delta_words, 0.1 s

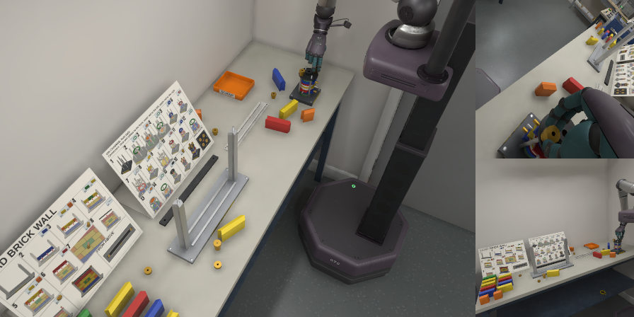R 346 1106 1468, 0 100 0, -29 0 -96, 17, tips 15 33 124, 24 63 125, 6 65 125, -10 40 61, -21 39 56. Base. Camera 1258, 0 76 65, 100 0 0

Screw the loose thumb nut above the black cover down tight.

R near 1 cw 22 close 14t501511497i499493498m500494498r500500497l500500499 B500500500
